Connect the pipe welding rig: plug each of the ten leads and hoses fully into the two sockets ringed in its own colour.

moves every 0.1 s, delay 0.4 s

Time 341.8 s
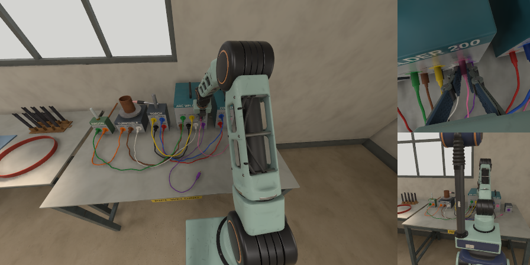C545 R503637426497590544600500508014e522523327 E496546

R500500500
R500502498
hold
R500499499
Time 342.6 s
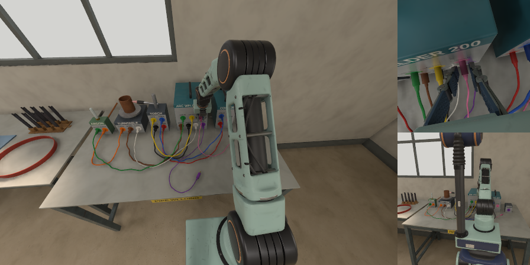C545 R503637425496590543600500509027e522522325 E496546

R522477474500510500500
R533483477499514500500
R546491486499518500500
R556497494499521500500
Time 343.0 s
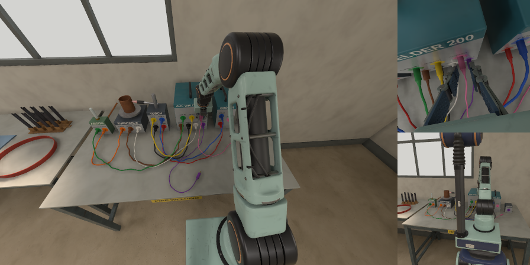C545 R505632420498590544600500506027e522519322 E496546

R561502499499522500500
R563504502499522499500
R561505502499521499500e508507511
R557507502500520500500
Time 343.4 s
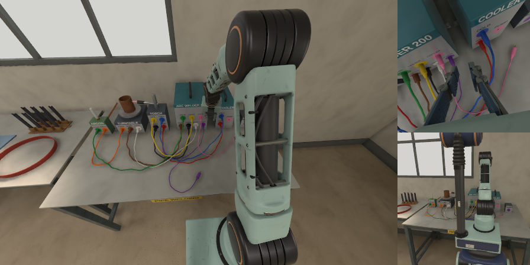C545 R521626412507590543599500483027e523511312 E496546

R550513502500518500500
R536522502500513499500
R523531501500508499500
R515536500500505499500
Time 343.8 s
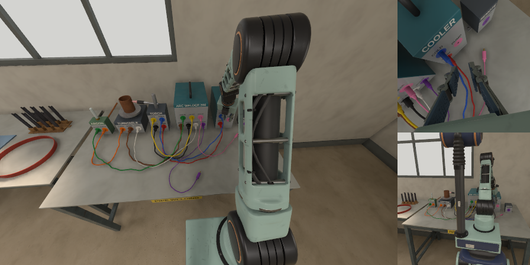C545 R547628412520591537588500453027e526513314 E496546

R510536500501503500500
R506532501501502500500
R505524500500502500500
R503514500
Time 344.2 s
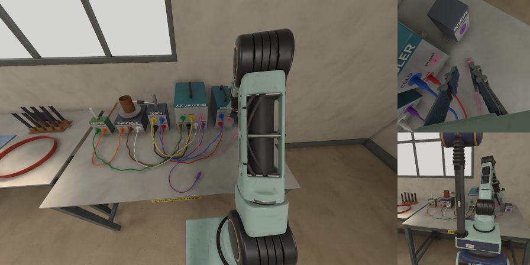C545 R562638413526591533578500438027e528519322 E496546

R501507500
hold
hold
R500499500
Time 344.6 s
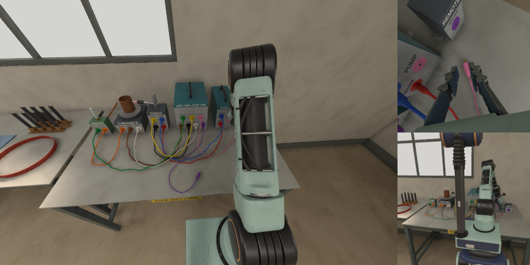C545 R565651413527591532576500435027e528526329 E496546

hold
hold
R500506500
R500512500500498500500
R501520500
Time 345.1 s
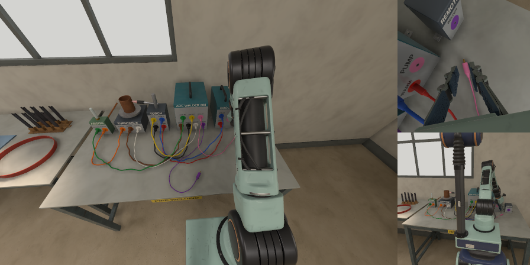C545 R565652413527591532576500435027e528527330 E496546

R501525499500498500500
R501523500
R500518500500499500500
R500510500
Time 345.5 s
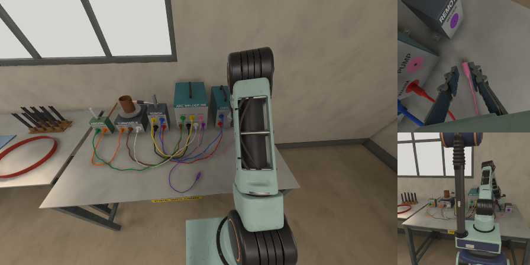C545 R565655413527591533577500437027e528529333 E496546

R500506499
hold
hold
hold
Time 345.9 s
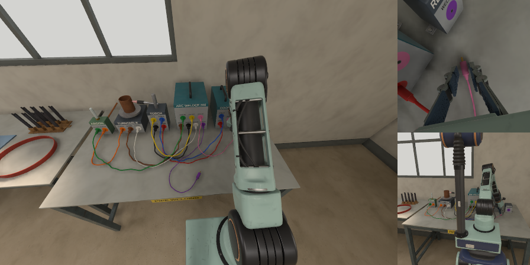C545 R565664413526591533578500438027e528534336 E496546

R500500500500500500474
hold
hold
hold
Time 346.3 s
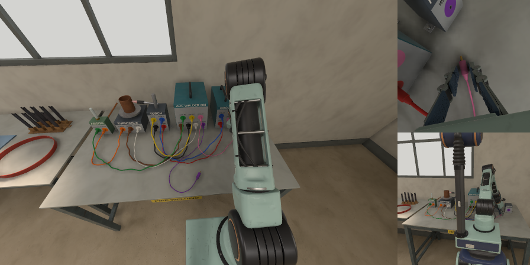C545 R565665413526591533578500438027e528534337 E496546

hold
hold
hold
hold
